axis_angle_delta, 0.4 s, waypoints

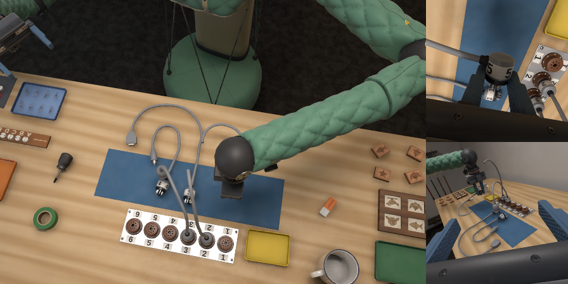R 692 -204 1083, 34 94 -7, 94 -34 0, 110. L 760 373 928, 0 1 -100, 96 27 0, 30. Camera 1019 431 1863, -35 -15 -93, -38 92 0

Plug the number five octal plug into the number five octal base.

right position: 0.3 0.0 0.1; rotation: -0.33 0.77 -0.54 1.9; gripper: 7.0
left position: 0.0 0.0 0.2; rotation: 0.90 -0.44 0.04 0.4; gripper: 2.0
